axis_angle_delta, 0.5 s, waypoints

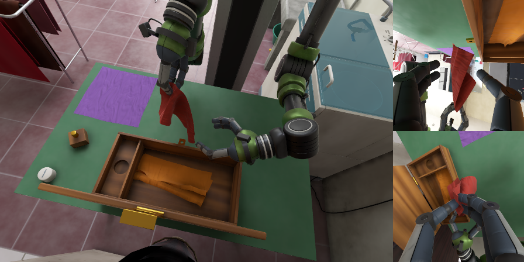R 526 -166 273, 22 -4 -97, -94 25 -22, 0, tips 0 -8 145, 12 6 145, -12 5 144. L 562 -46 147, -36 -80 -48, 91 -40 -1, 69, tips 0 43 146, 12 -43 147, -12 -42 147. Base. Camera 833 -68 651, -48 -3 -88, -20 98 8

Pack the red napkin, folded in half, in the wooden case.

right position: 0.0 0.0 0.0; thumb: 0.0 0.2 0.0; index: 0.0 -0.2 -0.1; middle: 0.0 -0.1 -0.1
left position: -1.7 -4.1 -2.3; rotation: -0.44 -0.16 -0.88 0.9; gripper: 6.9; thumb: 0.0 -0.1 0.0; index: 0.0 0.1 0.0; middle: 0.0 0.1 0.0
base: 0.0 0.0 0.0
